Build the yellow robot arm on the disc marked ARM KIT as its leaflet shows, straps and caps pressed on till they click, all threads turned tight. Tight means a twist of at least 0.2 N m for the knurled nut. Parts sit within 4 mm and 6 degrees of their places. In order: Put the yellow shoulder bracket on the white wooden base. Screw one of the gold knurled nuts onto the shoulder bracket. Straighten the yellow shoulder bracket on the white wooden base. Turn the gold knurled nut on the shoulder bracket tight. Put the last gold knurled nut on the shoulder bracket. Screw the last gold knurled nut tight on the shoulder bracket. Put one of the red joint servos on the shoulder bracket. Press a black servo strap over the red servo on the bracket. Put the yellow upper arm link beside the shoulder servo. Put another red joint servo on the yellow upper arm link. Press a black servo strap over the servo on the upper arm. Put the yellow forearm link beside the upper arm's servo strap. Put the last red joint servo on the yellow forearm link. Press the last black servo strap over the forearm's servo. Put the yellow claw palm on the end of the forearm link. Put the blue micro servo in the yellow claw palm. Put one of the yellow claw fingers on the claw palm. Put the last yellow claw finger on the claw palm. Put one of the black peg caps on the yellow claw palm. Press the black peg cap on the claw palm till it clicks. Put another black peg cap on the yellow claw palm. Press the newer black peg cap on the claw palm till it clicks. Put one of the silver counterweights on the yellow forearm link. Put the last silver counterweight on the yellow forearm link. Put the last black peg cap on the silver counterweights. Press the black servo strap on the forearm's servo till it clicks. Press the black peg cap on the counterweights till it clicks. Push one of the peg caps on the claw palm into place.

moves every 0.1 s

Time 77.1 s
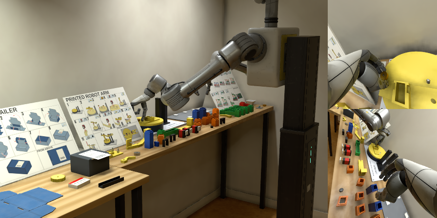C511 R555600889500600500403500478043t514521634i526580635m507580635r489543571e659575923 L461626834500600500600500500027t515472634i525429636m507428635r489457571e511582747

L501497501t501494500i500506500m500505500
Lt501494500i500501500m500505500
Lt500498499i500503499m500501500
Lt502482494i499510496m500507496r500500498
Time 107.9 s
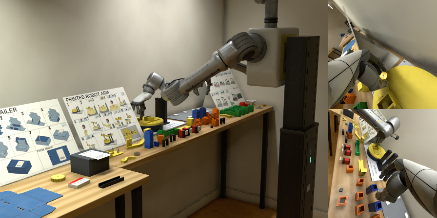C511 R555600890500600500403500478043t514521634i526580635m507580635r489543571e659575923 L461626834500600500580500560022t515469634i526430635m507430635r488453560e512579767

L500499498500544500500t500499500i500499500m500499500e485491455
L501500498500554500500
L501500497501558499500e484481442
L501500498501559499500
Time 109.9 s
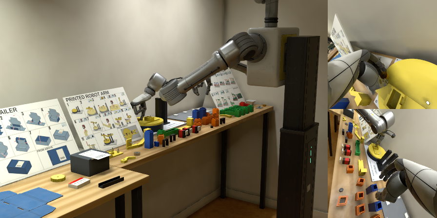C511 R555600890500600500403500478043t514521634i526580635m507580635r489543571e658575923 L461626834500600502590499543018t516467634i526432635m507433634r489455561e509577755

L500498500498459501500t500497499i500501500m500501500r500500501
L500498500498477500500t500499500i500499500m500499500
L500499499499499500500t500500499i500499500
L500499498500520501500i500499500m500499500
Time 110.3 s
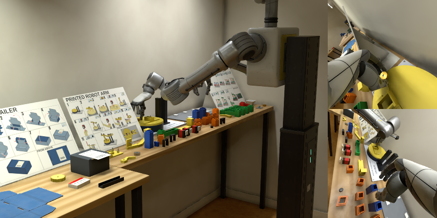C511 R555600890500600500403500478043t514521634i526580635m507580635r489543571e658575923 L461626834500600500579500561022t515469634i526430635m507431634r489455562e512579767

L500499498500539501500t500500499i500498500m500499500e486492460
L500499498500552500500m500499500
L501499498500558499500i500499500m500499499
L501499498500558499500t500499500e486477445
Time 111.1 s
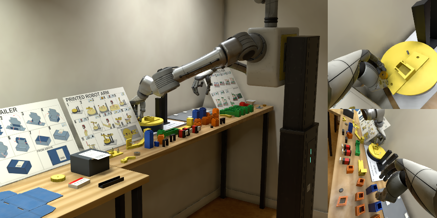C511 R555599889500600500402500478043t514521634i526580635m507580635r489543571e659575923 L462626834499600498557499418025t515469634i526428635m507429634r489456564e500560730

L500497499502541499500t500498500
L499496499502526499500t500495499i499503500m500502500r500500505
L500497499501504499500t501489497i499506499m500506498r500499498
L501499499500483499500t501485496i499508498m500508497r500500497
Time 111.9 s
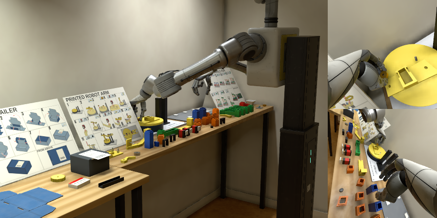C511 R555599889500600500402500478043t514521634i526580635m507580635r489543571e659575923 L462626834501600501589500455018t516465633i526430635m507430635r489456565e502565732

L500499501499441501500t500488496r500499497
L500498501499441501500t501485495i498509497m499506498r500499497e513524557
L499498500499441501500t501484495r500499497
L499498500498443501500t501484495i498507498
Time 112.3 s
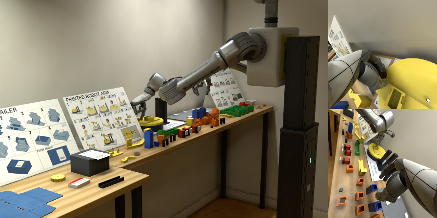C511 R555600890500600500402500478043t514521634i526580635m507580635r489543571e659575923 L461626834501600502592499539018t516467634i526432635m506433634r489455561e508576754

L500498499498456501500t501483495m500503499r500499499e513505553
L500498499498471501500t501484495r500499499
L500498498499485500500t501484495
Lt501484495
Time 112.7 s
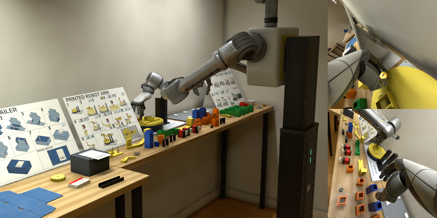C511 R555600890500600500403500478043t514521634i526580635m507580635r489543571e659575923 L461626834500600501571499570018t516466634i525432635m506432634r489454560e512578768

Lt501486496
L500498498499500501500t501486496i499506498m501503499
Lt501486496
Lt501488497i499505499m500502499
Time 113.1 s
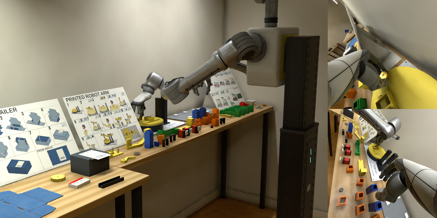C511 R555600890500600500403500478043t514521634i526580635m507580635r489543571e659575923 L461626834500600500571500570018t516466634i526432635m507432635r489454560e512578769

L500498498500499500500t500496499i500502500m500501500
L500499498500500500500t500501500i499500500m499500500
L500499498500510500500i500499500m500499500
L500499499500522500500
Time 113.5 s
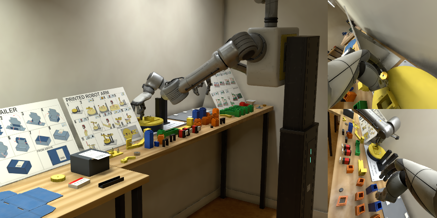C511 R555600890500600500403500478043t514521634i526580635m507580635r489543571e659575923 L461625834499600500578500563022t515469634i526430636m506431635r489454560e512578767

L500499499500537500500t500500499i500499500m500499500e486492462
L500499498500551500500m500499500
L501500496500557499500t500499500
L502499497501559499500e487479444
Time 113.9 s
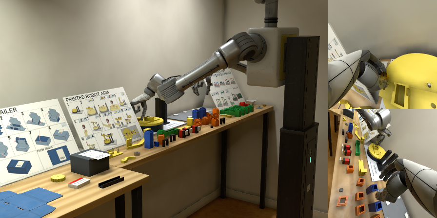C511 R555599889500600500403500478043t514521634i526580635m507580635r489543571e659575923 L461626834499600499600501494023t515469634i525430636m506430635r489454560e506574747

L502499498501559499500
L501499498501559499500e488468459
L501499499501557499500
L501498499502554499500t500501500r500502505
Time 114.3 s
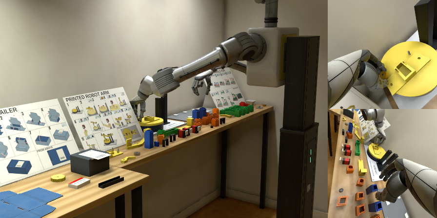C511 R555600889500600500402500478043t514521634i526580635m507580635r489543571e659575923 L462626834499600498560499420023t515468634i526429636m506429635r489454560e500560730

L500497499502543499500r500503511
L499496499502529499500t500495499i500504499m500503499r500502509
L500497499502509499500t501489497i499507498m500505498r500500502e495486504
L501498499501488499500t501484495i499509497m500507497r500500497
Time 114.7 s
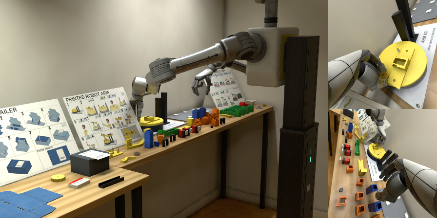C511 R555600890500600500403500478043t514521634i526580635m507580635r489543571e659575923 L461626834499600500534500406019t516466633i526430635m506431634r489456569e496549729

L502499499500468499500t501486496m500506498r500500497
L502499500500452500500t501487496r500500497
L502498501500443501500t500488497i498509498r500500497
L501498501500441501500t500488496r500499497
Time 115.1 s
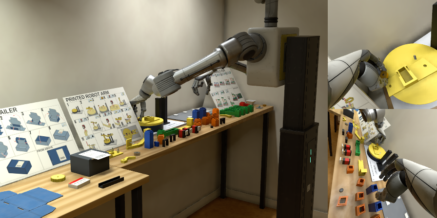C511 R555599889500600500402500478043t514521634i526580635m507580635r489543571e659575923 L461626834501600500587499451018t516465633i526430635m506432634r489456564e501563732

L500498501500441501500t501487496m500506498r500499497e511530546
L500498501499441501500t501486496i499509497r500499497
L500498501499441501500t501485496r500499498e513519562
L500498500498442501500t501486496i499507498m500503499
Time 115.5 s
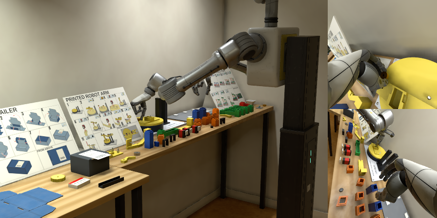C511 R555600890500600500403500478043t514521634i526580635m507580635r489543571e659575923 L461626834501600502593499536018t516467634i526432635m507434634r489455561e507575752

L500498500498453501500t500493498i499502499m500501499
L500498500498469501500t500499499i500499500m500499500r500501501
L500498499499491501500t500500499i500499500
L500498499499512500500i500499500m500499500e494495491
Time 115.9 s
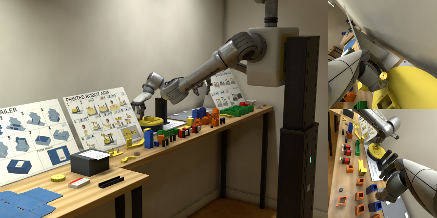C511 R555600890500600500403500478043t514521634i526580635m507580635r489543571e659575923 L461625834500600501577500564021t515469633i526431635m507432634r489456562e511578767

L500499498499532500500t500499500i500498500m500499500
L501499498500548500500t500499500
L501499498500557500500e484483443
L501499498500559499500
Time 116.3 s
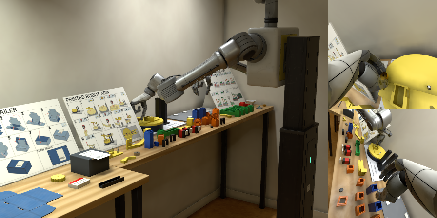C511 R555599889500600500403500478043t514521634i526580635m507580635r489543571e659575923 L461625834499600499600501497023t515470634i526429635m507431634r489456562e505573748

L501499498501558499500e488474449
L501500498502558499500
L501499498501557499500
L501498499501555499500e486458483
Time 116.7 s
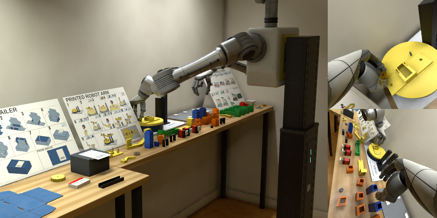C511 R555599889500600500402500478043t514521634i526580635m507580635r489543571e659575923 L461626834499600498564499423023t515469633i526428635m506431634r489456562e500561731

L501497499502547499500t500499501i500499500m500498501r500501509
L500496499503533499500t500498500i500501500m500500501
L501497499502513499500t500492498i499505499m500503499r500500504
L501498499501491499500t501486495i499508498m500507497r500499497
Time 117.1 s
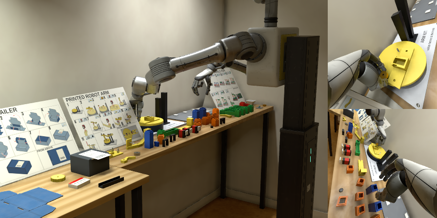C511 R555600890500600500403500478043t514521634i526580635m507580635r489543571e659575923 L461625833499600500532500405020t516466633i525429635m506430635r489456569e496548729

L502499500500471499500t500489497i499506499m500506498r500500497
L502499500500455500500t500489497i499507498m500506498r500500497
L501499501500445500500t500489497m500506498r500500497
L501499501500441501500t500488497i499509498m500508498e511537533
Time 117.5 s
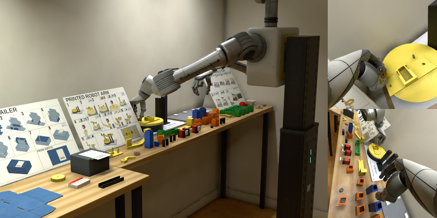C511 R555599889500600500402500478043t514521634i526580635m507580635r489543571e659575923 L462625834501600500585499447018t516465633i526430635m507431634r489456565e501562731

L500499501500440501500t500487496m500507498r500499497
L500499501499441501500t500487496r500499497
L500499500499441501500t501485495i498506498m500505498e513521561
L500498500499441501500t501485496m500504499r500499498
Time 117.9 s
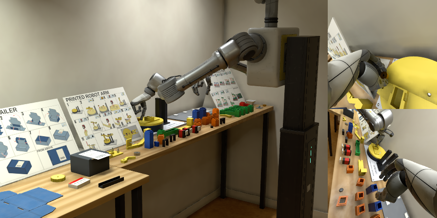C511 R555599890500600500402500478043t514521634i526580635m507580635r489543571e658575923 L461625834501600502595499531018t516467634i526432635m507433634r489455561e506574751

L500498500498450501500t501486496i499505499m500503499
L500499500498465501500t501485496r500498499
L500499499498480501500t501486496i499504499
L500499499499491500500t501488497
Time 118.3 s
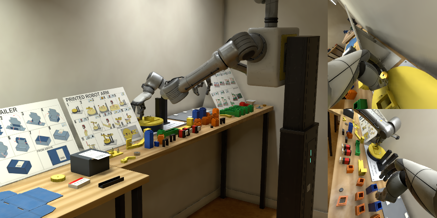C511 R555600890500600500403500478043t514521634i526580635m507580635r489543571e658575923 L461625834500600500572500570018t516466634i526431635m507432635r489453560e511577768

Lt500489497m500503499
L500499498t500490497i499504499m500502499
Lt500490497i500503499
Lt500495499i500502500m500501500
Lt500500501i499500500m500501500
L500499499500505501500t500501500i499500500m500499500e496496496
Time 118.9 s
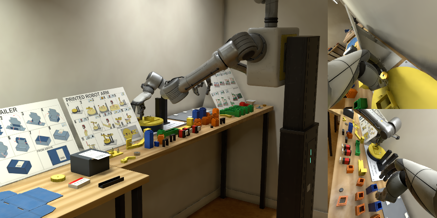C511 R555600890500600500403500478043t514521634i526580635m507580635r489543571e659575923 L461625834500600500572500570021t515468635i525430635m506432635r489453560e512577769

L500499499500516500500i500499500
L500499498500531500500t500500499i500499500m500498500
L500499498500546500500t500501500i500498500e486491453
L501499498500555500500i500499500
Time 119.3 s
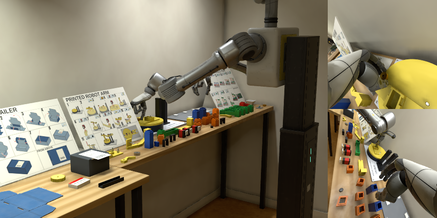C511 R555600890500600500403500478043t514521634i526580635m507580635r489543571e659575923 L461625834499600499597501524024t515470634i525429635m506430635r489453560e507575756

L501499497501558499500e486479443
L501499497501559499500m500499500r500501501
L501498498501559499500r500502504e489470455
L501499499502558499500m500499500r500502506
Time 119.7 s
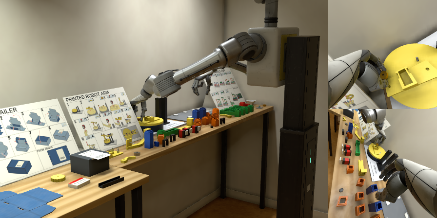C511 R555599889500600500402500478043t514521634i526580635m507580635r489543571e659575923 L462626834499600498580499440025t515470634i525428636m506429635r489455563e501564734

L501498499502557499500r500501505
L500497498502549499500t501497500m500503500r500502507
L499496499502534499500t500496499i500503499m500502499r500501505e487463505
L499497500502515499500t501490498i499505499m500505499r500500501
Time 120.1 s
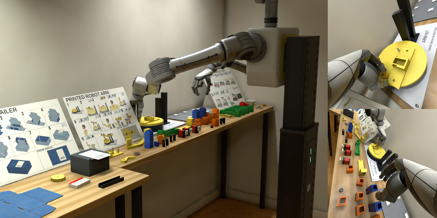C511 R555600889500600500402500478043t514521634i526580635m507580635r489543571e659575923 L461626834499600500531500405021t516467634i526429635m506430635r489456570e496548730

L501497500501494499500t501486496i499508498m500507497r500500497
L502498499500474499500t501486496i499508498r500500497
L502499500500456500500t501486495i499509497m500507497r500500497
L502499501500445501500t501486496r500500497
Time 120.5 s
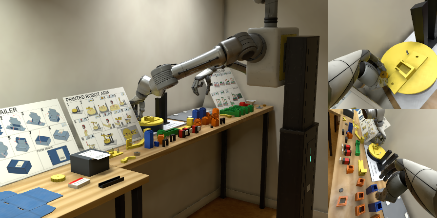C511 R555599889500600500403500478043t514521634i526580635m507580635r489543571e659575923 L461626833501600500570499428018t516465633i526430635m507431634r489456566e499556729

L501498501500441501500t501487496r500500497
L500498501500441501500t501487496i499509498r500499497e511532543
L500499501500441501500t501486496m500506498r500499497
L500499501499441501500t501485495r500499497e512521560
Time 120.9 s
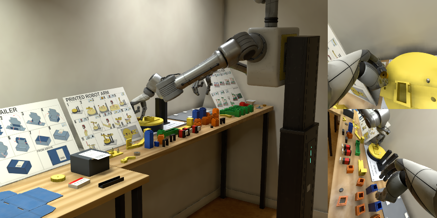C511 R555599890500600500402500478043t514521634i526580635m507580635r489543571e659575923 L461625834501600502600499508018t516466634i526431635m507433634r489455562e504571744

L500499501498441501500t501485495i499507498r500499498
L500498500498448501500t500492498i499504499m500502499
L501498500498463501500t500498500i500499500m500499500r500500501
Lt500499500r500501502
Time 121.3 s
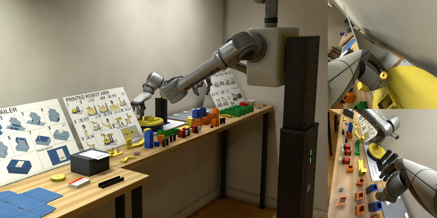C511 R555600890500600500403500478043t514521634i526580635m507580635r489543571e658575923 L461625834500600501575499566020t516468634i526431635m507432634r489455562e510577765

L500499499499506501500t500499500i500499500m500499500e496496498
L500499498499527500500t500500499i500499500m500499500
L500499498500544500500i500498500m500499500
L500499498500554500500m500499500e485484446
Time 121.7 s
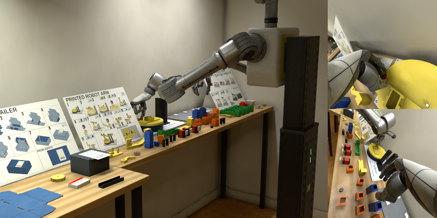C511 R555600890500600500403500478043t514521634i526580635m507580635r489543571e659575923 L461625834500600500597500526023t515469634i526429635m507431634r489455563e507575756

L501499498500558500500i500500499
L501499498501559499500i500501500e488475447
L501499498501559499500
L501498498502558499500e489466465
